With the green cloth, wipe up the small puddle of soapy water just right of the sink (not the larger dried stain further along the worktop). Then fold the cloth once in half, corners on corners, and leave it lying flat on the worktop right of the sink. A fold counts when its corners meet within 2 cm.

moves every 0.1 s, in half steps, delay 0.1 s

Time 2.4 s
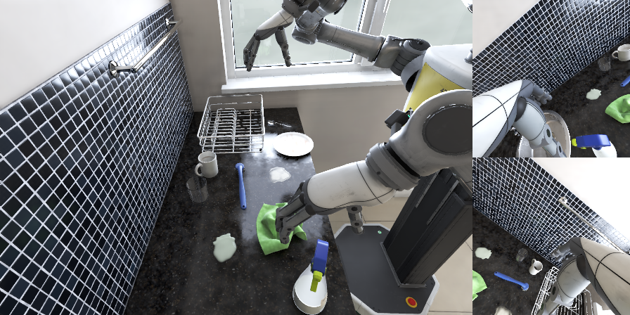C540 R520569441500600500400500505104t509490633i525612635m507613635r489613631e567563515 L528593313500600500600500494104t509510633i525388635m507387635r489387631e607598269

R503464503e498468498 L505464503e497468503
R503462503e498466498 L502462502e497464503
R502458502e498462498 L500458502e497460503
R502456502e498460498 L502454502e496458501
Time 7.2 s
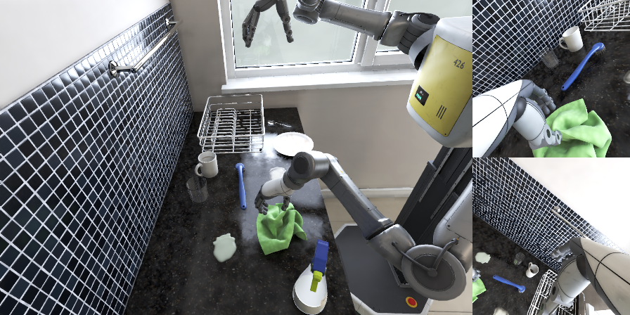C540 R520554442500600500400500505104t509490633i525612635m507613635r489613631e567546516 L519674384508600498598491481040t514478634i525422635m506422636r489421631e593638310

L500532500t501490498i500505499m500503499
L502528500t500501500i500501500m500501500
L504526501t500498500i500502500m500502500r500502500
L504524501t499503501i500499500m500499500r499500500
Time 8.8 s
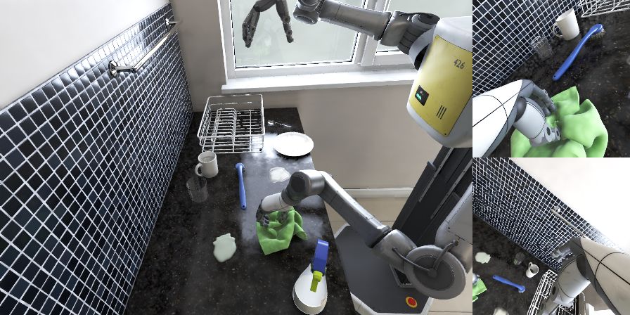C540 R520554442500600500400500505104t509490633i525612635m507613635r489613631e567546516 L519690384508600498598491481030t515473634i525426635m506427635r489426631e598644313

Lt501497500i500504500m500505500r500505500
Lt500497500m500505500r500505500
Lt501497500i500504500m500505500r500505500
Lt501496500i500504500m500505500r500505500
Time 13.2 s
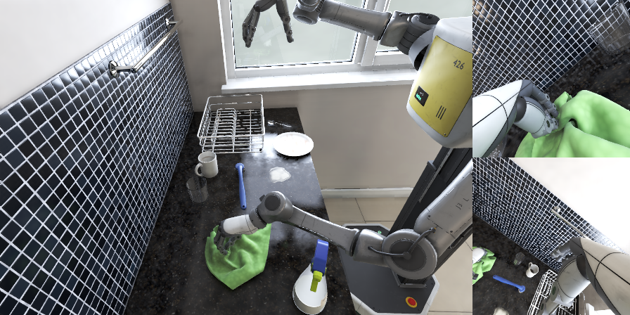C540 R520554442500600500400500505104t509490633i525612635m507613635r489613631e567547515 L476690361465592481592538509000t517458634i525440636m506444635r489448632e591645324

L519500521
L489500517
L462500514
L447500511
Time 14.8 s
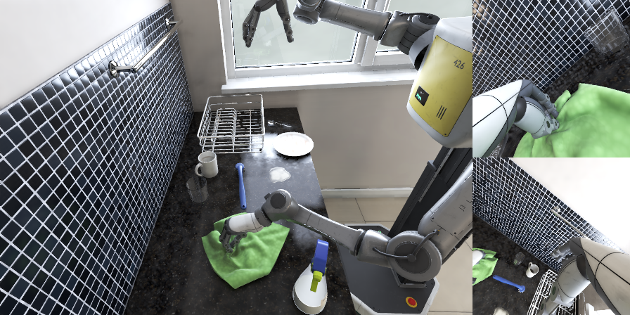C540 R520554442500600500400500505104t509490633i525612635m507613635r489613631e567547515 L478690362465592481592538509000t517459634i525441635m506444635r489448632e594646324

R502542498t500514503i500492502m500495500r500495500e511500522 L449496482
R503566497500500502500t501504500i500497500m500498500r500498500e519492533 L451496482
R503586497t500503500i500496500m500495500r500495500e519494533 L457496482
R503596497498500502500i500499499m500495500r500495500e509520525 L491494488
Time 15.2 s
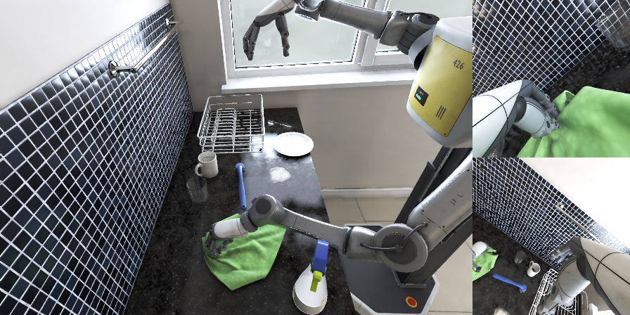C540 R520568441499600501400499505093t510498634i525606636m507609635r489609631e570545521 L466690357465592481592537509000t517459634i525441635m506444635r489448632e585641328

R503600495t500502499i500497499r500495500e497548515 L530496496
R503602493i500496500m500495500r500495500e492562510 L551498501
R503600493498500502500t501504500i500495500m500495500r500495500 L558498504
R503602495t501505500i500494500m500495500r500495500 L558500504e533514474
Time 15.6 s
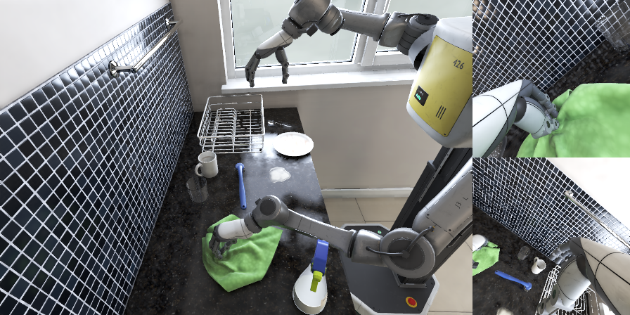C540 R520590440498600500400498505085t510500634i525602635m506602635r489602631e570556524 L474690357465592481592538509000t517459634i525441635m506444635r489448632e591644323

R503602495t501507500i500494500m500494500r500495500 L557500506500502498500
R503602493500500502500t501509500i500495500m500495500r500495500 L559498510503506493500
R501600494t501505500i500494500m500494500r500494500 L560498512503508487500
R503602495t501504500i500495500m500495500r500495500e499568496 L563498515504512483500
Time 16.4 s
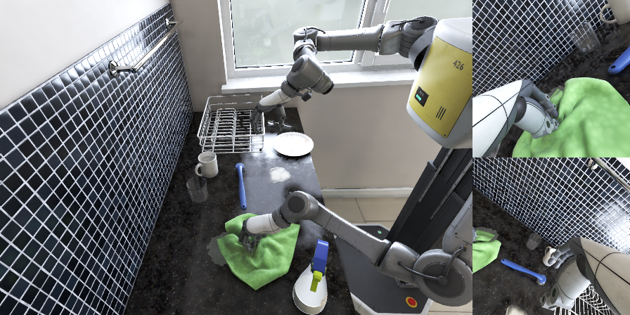C540 R519634437496600500400496505056t513515634i525588635m506587635r489588631e569584523 L500690363480597490598520498000t517459634i525441635m506444635r489448632e602645309

R501600496500500502500i500494500m500494500r500494500 L561498538507516476500e497484484
R503598495t501507500i500495500m500492500r500493500 L563498546507518474500
R503590495498500502500t501509500i500495500m500495500r500495500 L560496553507518474500
R502570498t501508500i500495500m500495500r500495500 L551496548508516478500
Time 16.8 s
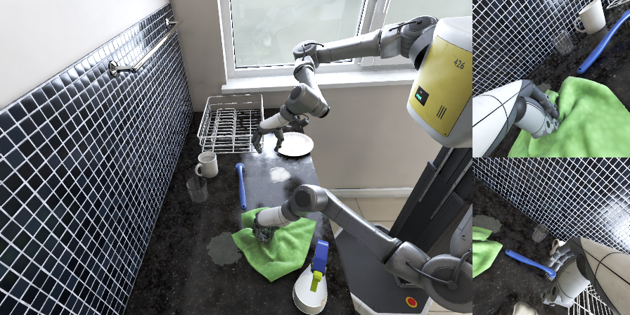C540 R519653436496600501400496505044t514521634i525581635m506580635r489581631e571594521 L512690371494600495599505488000t517459634i525441635m506444635r489448632e603643306

R502550500t500503500i500495500m500495500r500495500 L539498539506512482500
R502524500500500502500t500503500i500495500r500496500e501512494 L523498524504506489500
R502506500t501509498i500494499m500497499r500497500
Rt500499500i500499500m500499500r500499500
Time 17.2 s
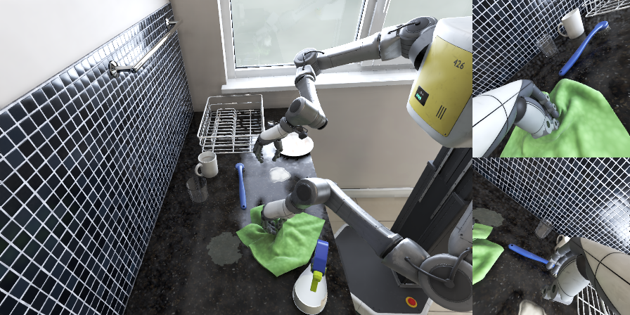C540 R519662435495600500400495505031t515527634i525575635m506574635r489575631e572602519 L519690377504600499598496481000t517459634i525442635m506444635r489448632e602642307

Rt500502500i500498500m500499500
Rt499497501i500501500
hold
R502496502i500501500m500501500
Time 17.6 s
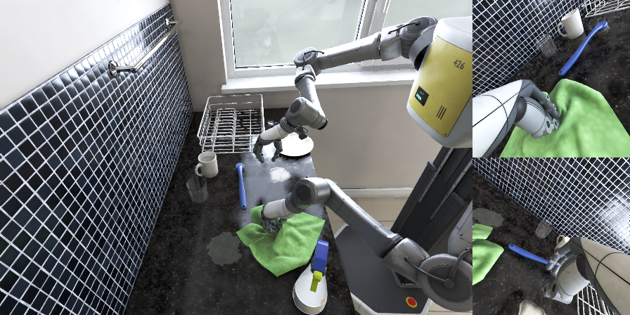C540 R519662435495600500400495505028t515529634i525573635m506573635r489575631e572602519 L519690377505600499598495481000t517459634i525442635m506444635r489448632e601642307

hold
R504496501
hold
R502498502
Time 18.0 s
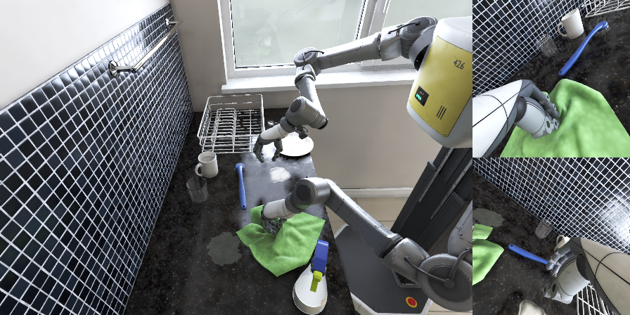C540 R519661435495600500400495505029t515528634i525574635m506574635r489575631e572602520 L519690377505600499598495481000t517459634i525442635m506444635r489448632e601642307

hold
Lt500501500i500499500m500499500r500498500
Lt499504501i500495501m500494501r500491500
Lt499508500i500490500m500488500r500484500
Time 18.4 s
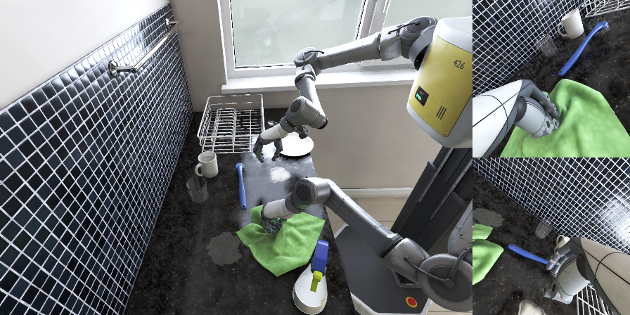C540 R519661435495600500400495505029t515528634i525574635m506574635r489575631e572602520 L519690377505600499598495481000t517459634i525441635m506444635r489447631e601642307

Lt499509500i500490500m500487500r500488500
Lr500490500
Lr500495500
hold
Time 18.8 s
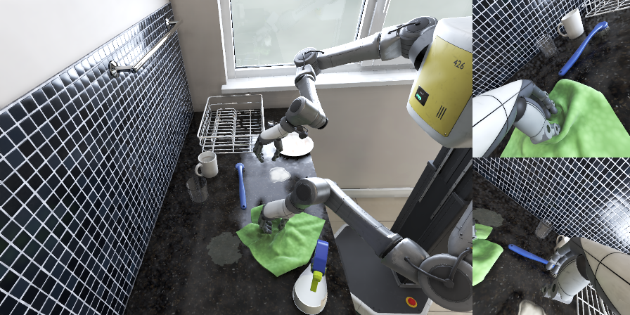C540 R519661436495600500400495505029t515528634i525574635m506574635r489575631e572602520 L519690377505600499598495481021t516468634i525431635m506430635r489431631e601642307

hold
R498502490500498500500 L502486500t500502500i500498500m500499500r500498500
R491506475500494500500 L502466500500498500500
R480512453500488500500 L502448498500496502500t499503500i500497500m500497500r500496500
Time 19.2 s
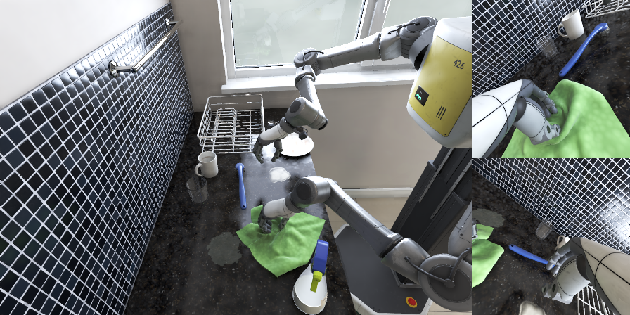C540 R518662434495600500400495504029t515528634i525574635m506574635r489575631e572602519 L519688377504600499598495481023t515469634i525430635m506430635r489429631e601642306

R472516434500484498500e476504444 L501436496500494502500
R465520422500480498500e471502432 L498432482498494502500t500502500i500498500m500497500
R462520416500478498500e472502426 L492432463498494502500
R461522414500478498500e475504421 L486436444500492502500t500501500
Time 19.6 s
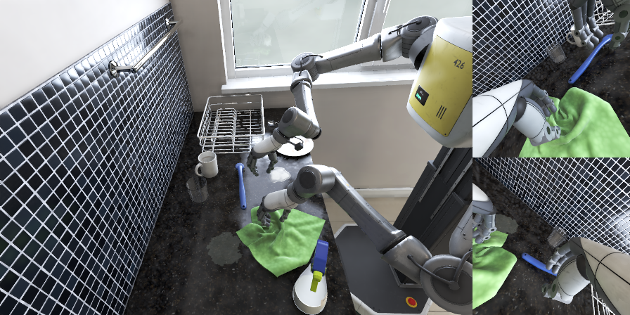C540 R510667418497600500401497490029t515528634i525574635m506574635r489575631e566603504 L518673373502600499599497486029t515472634i525427635m506426635r489426631e599637303

R461520412500478500500e481506420 L482434426500492502500
R461522414498478500500e482504416 L482436418500492502500
R461520414498478498500 L481438418500492502500
R462520416498478498500 L483446432500494502500e504456460
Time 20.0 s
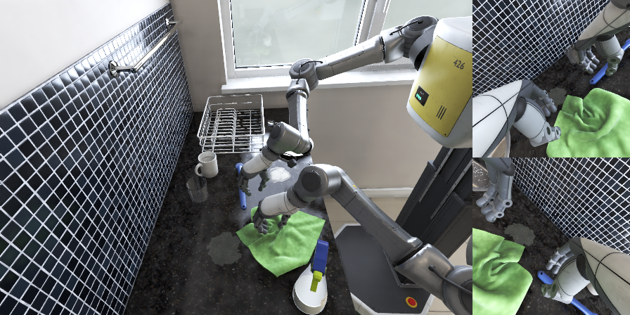C540 R501672399500600500404500474029t515528634i525574635m506574635r489575631e561603486 L513660356501600500600499492029t515472634i525427635m506426635r489426631e600628292

R462522416500478500500 L490458451498494502500e502466471
R462522418500480500500 L494474471
R465518422498480500500
R469514433498484500500
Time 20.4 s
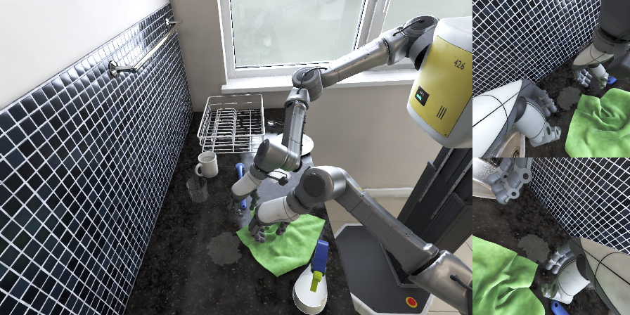C540 R493677383502600501408502461029t515528634i525574635m506574635r489575631e561603470 L511654349500600500600500494029t515472634i525427635m506426635r489426631e600623288

R477510452498488502500
R488504472498492502500
R498500490
hold
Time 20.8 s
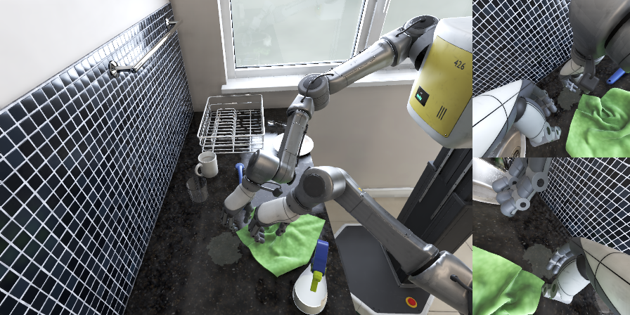C540 R489679374502600501412502453029t515528634i525574635m506574635r489575631e563603455 L511654349500600500600500494029t515472634i525427635m506426635r489426631e600623288

hold
hold
hold
hold
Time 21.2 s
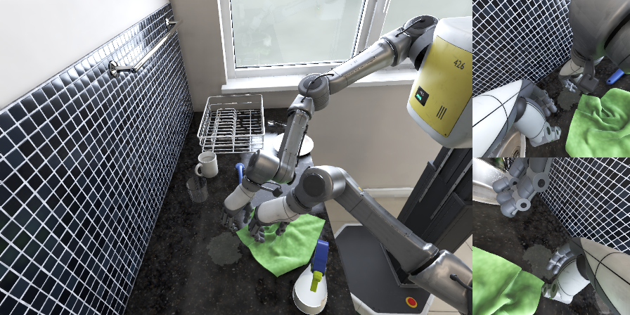C540 R489679374501600501412502453029t515528634i525574635m506574635r489575631e563604454 L511654349500600499600500494029t515472634i525427635m506426635r489426631e600623288

hold
R505498503
hold
hold
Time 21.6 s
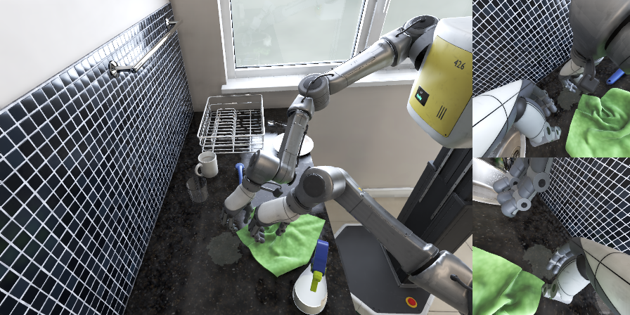C540 R489679374501600501412502453029t515528634i525574635m506574635r489575631e563604454 L511654349500600499600500494029t515472634i525427635m506426635r489426631e600623288

hold
R502514502
R505530503
R505532503
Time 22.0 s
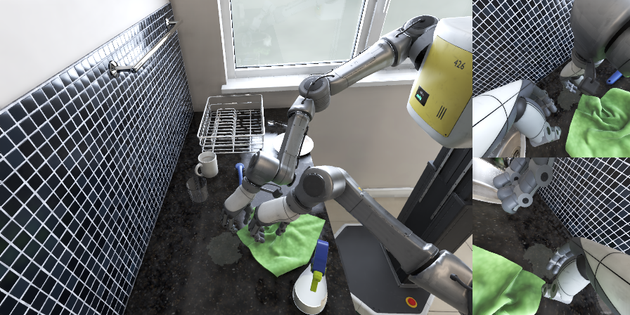C540 R489682374502600501412502453029t515528634i525574635m506574635r489575631e563604454 L511654349500600499600500494029t515472634i525427635m506426635r489426631e600623288

R503526503
R505524503e509508476
R505522503e508502478
R502518502e509504476
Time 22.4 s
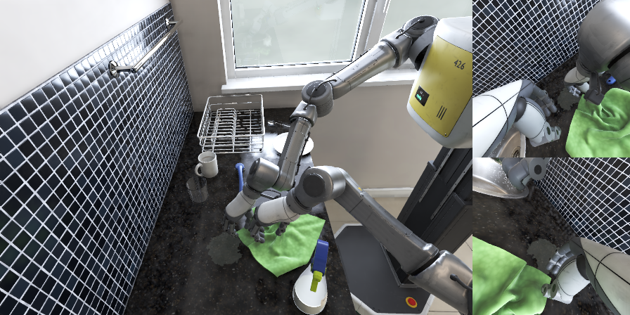C540 R489689374502600501412502453029t515528634i525574635m506574635r489575631e566608450 L511654349500600499600500494029t515472634i525427635m506426635r489426631e600623288

R503518503e511506477
hold
R505500503
L502498502
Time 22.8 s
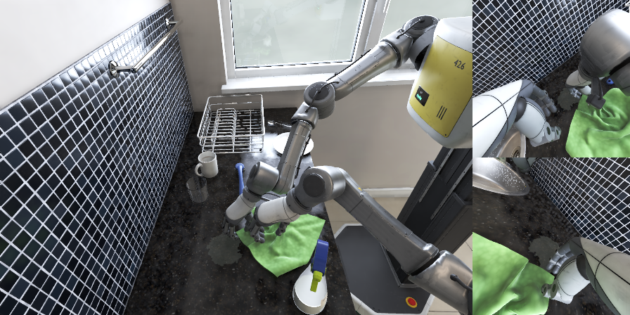C540 R489691374501600501412502453030t515528634i525574635m506574635r489575631e567608448 L511654349500600500600500494029t515472634i525427635m506426635r489426631e600623288

Rt500501500i500499500m500499500r500498500
Rt501504500i500496500m500495500r500495500
hold
Rt501504500i500496500m500495500r500495500
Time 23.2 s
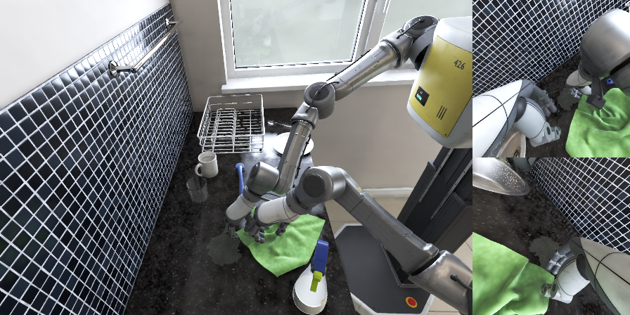C540 R489691374501600501412502453024t515531634i525571635m506570635r489571631e567608448 L511654349500600500600500494029t515472634i525427635m506426635r489426631e600623288

Rt501504500i500496500m500495500r500495500
Ri500496500m500495500r500495500
Rt501504500i500496500m500495500r500495500
Rt501504500i500495500m500495500r500495500
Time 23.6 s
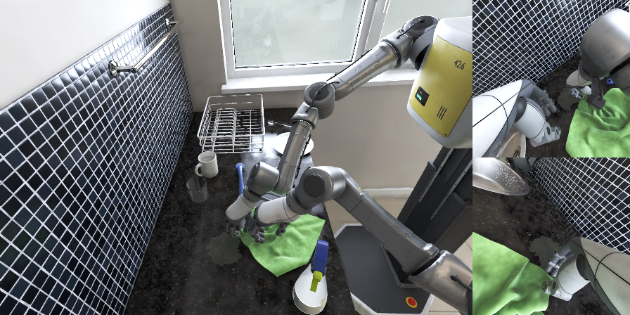C540 R489691374501600501412502453015t516534634i525566635m506565635r489565631e567608448 L511654349500600499600500494029t515472634i525427635m506426635r489426631e600623288

Rt501504500i500495500m500495500r500495500
Rt501504500i500495500m500495500r500495500
Rt501504500i500495500m500495500r500495500
Rt501504500i500495500m500495500r500495500
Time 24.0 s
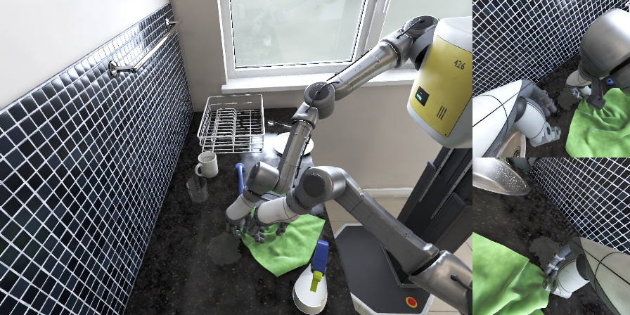C540 R489691374501600501412502453005t517538634i525560636m506559636r489559631e567608448 L511654349500600499600500494029t515472634i525427635m506426635r489426631e600623288

Rt501504500i500495500m500494500r500495500
Rt501505500i500494500m500494500r500495500
Rt501506500i500494499m500494499r500496500
Rt501508499i500494498
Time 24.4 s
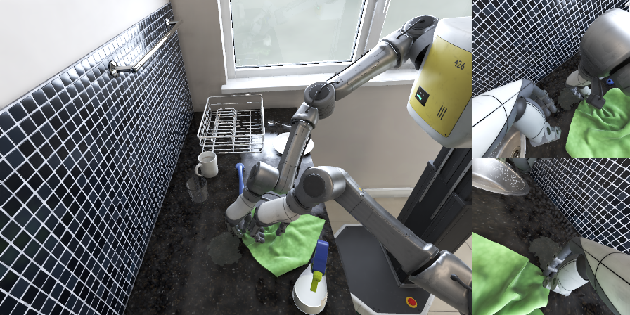C540 R489691374501600501412502453000t517539636i525556636m507555637r489553632e567608448 L511654349500600500600500494029t515472634i525427635m506426635r489426631e600623288

Rt502519493i497489496m500492496
Rt504535484i495481492m499487493
Rt507546474i492474487m498483490
Rt507546475
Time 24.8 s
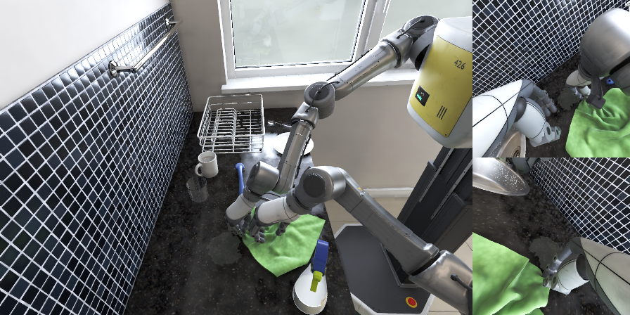C540 R489691374501600501412502453000t517541635i524554636m508555637r489552632e567608448 L511654349500600499600500494029t515472634i525427635m506426635r489426631e600623288

Rt506545475m497484491
Rt506541476
Rt505539477
Rt505539477
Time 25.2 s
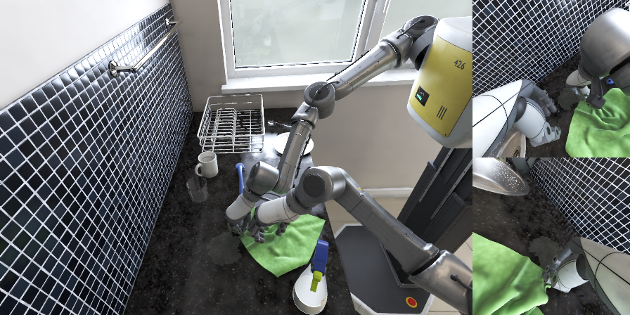C540 R489691374501600501412502453000t518547633i526552635m506549634r489552632e567608448 L511654349500600499600500494029t515472634i525427635m506426635r489426631e600623288

Rt505539477
Rt505539477
Rt505538477
Rt505538477
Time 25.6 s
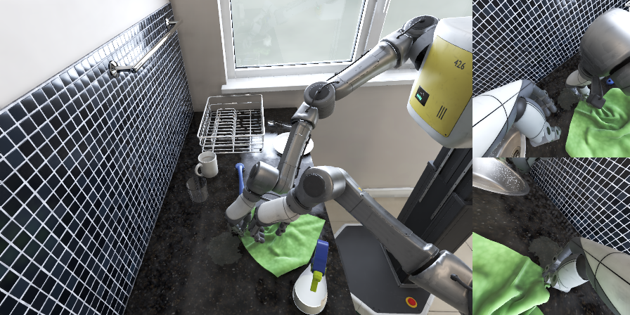C540 R489691374501600501412502453000t518548633i526552635m506549634r489552632e567608448 L511654349500600500600500494029t515472634i525427635m506426635r489426631e600623288

R505494503t504535481i493480490m499492495r500501500
R505484503t501516492i497493496m500504499r499509501
R505474503t498490500i499512500m500517501r500515501
R503468503t496479501i500519500m500520501r500517500
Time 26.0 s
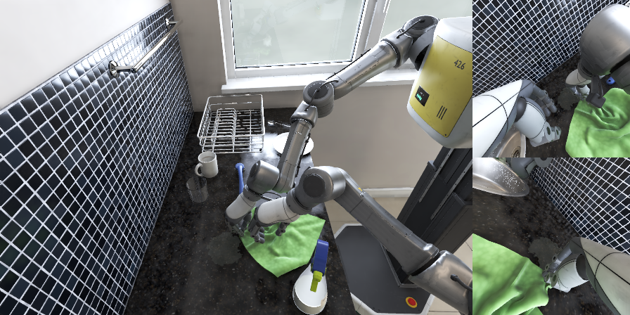C540 R489689374501600501412501453000t518548633i526556636m507553633r488559632e565607450 L511654349500600500600500494029t515472634i525427635m506426635r489426631e600623288

R504466501t496477502m500517502
R505470503t498486501i500512500m500512501r500509499
R505478503
Ri499502500
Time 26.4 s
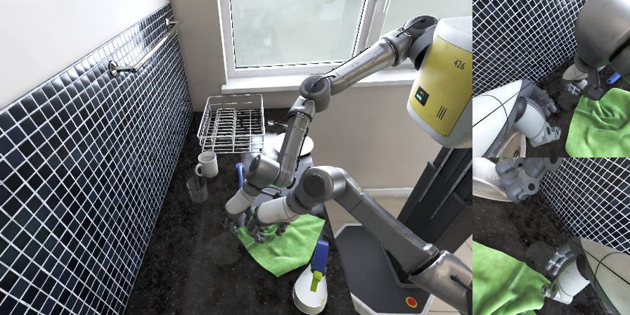C540 R489684374501600501411501453029t515527634i526573635m507572635r489572631e563604452 L511654349500600500600500494029t515472634i525427635m506426635r489426631e600623288

R502494502
hold
hold
R505496503
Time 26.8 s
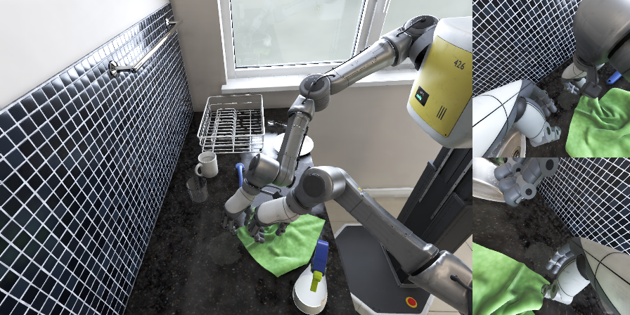C540 R489683374501600501412502453031t515527634i525574635m507574635r489574631e563603453 L511654349500600500600500494029t515472634i525427635m506426635r489426631e600623288

R505498505
R502508510500512498500
R501520516502522498500
R503526514502518498500
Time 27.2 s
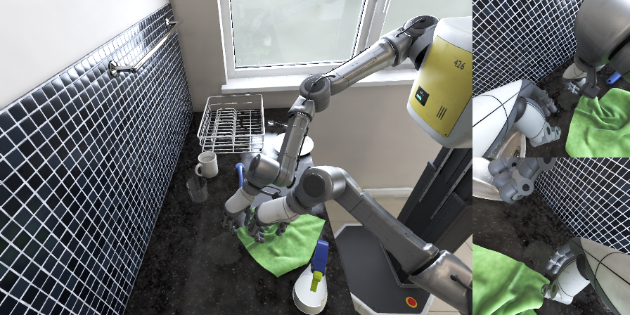C540 R489684375502600500409502459031t515527634i525574635m507574635r489574631e563604452 L511654349500600499600500494029t515472634i525427635m506426635r489426631e600623288

R504526509
R503524505
R505522503
R505514503
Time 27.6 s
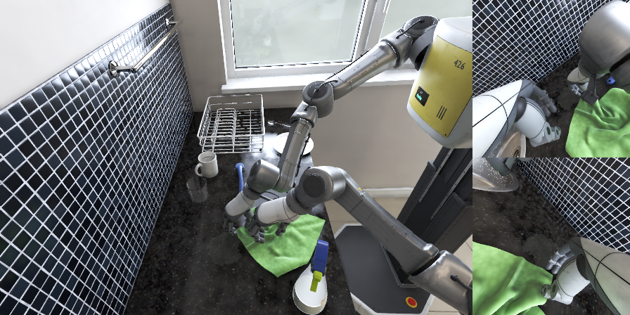C540 R489690376503600501407504464031t515527634i525574635m507574635r489574631e566608449 L511654349500600499600500494029t515472634i525427635m506426635r489426631e600623288

hold
hold
Rt500502500i500499500m500498500r500499500
Rt501505500i500495500m500495500r500495500
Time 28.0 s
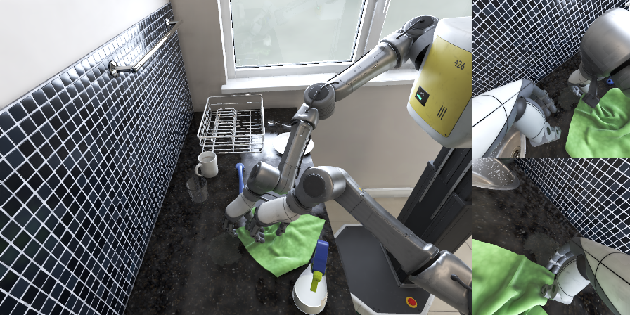C540 R489692376503600501407503464030t515527634i525574635m507574635r489574631e567609448 L511654349500600499600500494029t515472634i525427635m506426635r489426631e600623288

Rm500495500
Rt501505500i500495500m500495500r500495500
Rt501504500i500495500m500495500r500495500
Ri500495500m500495500r500495500
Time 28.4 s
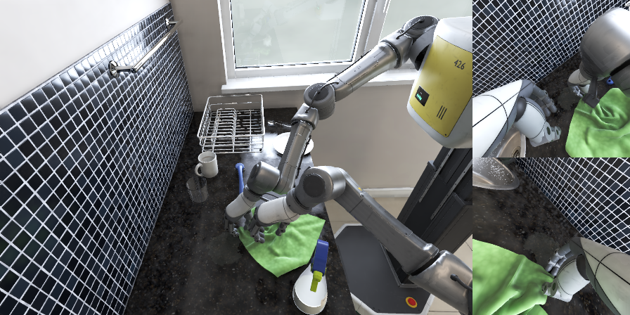C540 R489692376503600501407503464019t516533634i525568635m507567635r489568631e567609448 L511654349500600500600500494029t515472634i525427635m506426635r489426631e600623288

Rt501504500i500495500m500495500r500495500
Rt501504500i500495500m500495500r500495500
Rt501504500i500495500m500495500r500495500
Rt501504500i500494500m500494500r500495500
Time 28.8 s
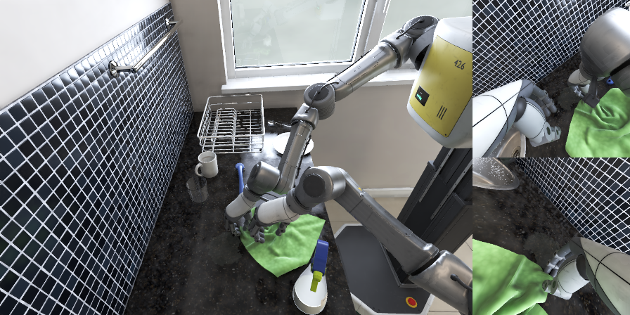C540 R489692376503600501407503464010t516536634i525562636m507562636r489562631e567609448 L511654349500600500600500494029t515472634i525427635m506426635r489426631e600623288

Rt501504500i500494500m500494500r500495500
Rt501505500i500494500m500494500r500495500
Rt501505500i499493499m500494499r500495500
Rt501507500i499493498m500494499r500495500
